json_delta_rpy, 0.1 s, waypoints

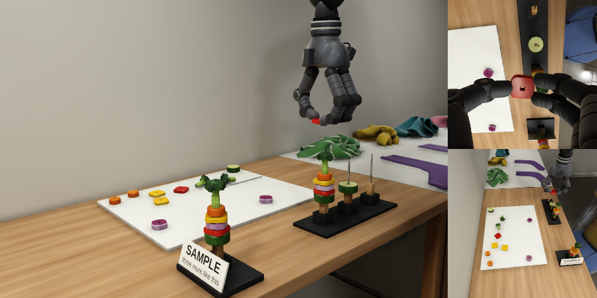R 568 -184 213, 3 -1 -100, -87 48 -3, 26, tips 0 -25 158, 15 24 159, -15 24 159. Camera 291 642 349, 52 -82 -21, -85 -53 -4

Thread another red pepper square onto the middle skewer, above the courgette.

{"arm": {"position": {"x": -21.3, "y": -1.1, "z": -17.0}, "rotation": {"roll": 0.2, "pitch": 0.7, "yaw": 5.1}, "grip": 0.08, "thumb": {"thumb_x": 0.0, "thumb_y": 12.3, "thumb_z": -5.9}, "index": {"index_x": 0.0, "index_y": -11.4, "index_z": -4.8}, "middle": {"middle_x": 0.0, "middle_y": -11.4, "middle_z": -4.8}}}
